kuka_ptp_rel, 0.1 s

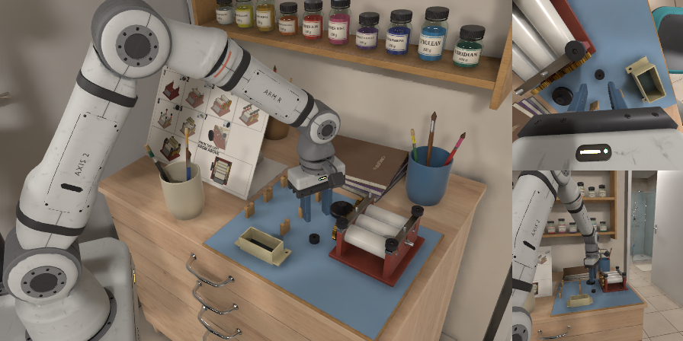R joints -8 29 103 0 48 -90, 583 70 97, 1 0 -100, -99 -14 -1, 37. Torso joints 356. Camera 295 -613 722, 19 80 -57, 96 -27 -7

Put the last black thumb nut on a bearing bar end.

PTP_REL {A1 -0.01, A2 0.09, A3 0.22, A4 0.01, A5 -0.27, A6 -0.83}
